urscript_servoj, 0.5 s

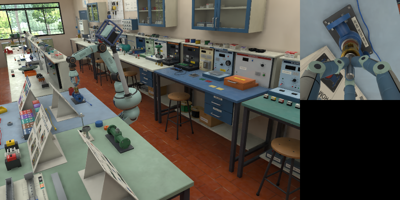R joints -32 9 89 -6 73 -109, 400 234 1035, 0 0 -100, -79 62 0, 6, tips 0 -10 146, 9 5 146, -11 6 146. Torso joints 168. Base. Camera 17 2607 1723, -14 -92 -37, -98 17 -5
servoj([-0.5529, 0.1599, 1.5539, -0.1031, 1.2673, -1.9009])
rq_move(245)
set_thumb([0.000, -0.010, 0.146])
set_index([0.009, 0.005, 0.146])
set_middle([-0.011, 0.006, 0.146])
set_torso([0.168])
set_base([0.000, 0.000, 0.0000])

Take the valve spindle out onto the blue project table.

servoj([-0.5605, 0.1447, 1.4229, -0.1006, 1.4122, -1.9086])
rq_move(221)
set_thumb([0.000, 0.012, 0.132])
set_index([-0.020, -0.011, 0.122])
set_middle([0.018, -0.009, 0.124])
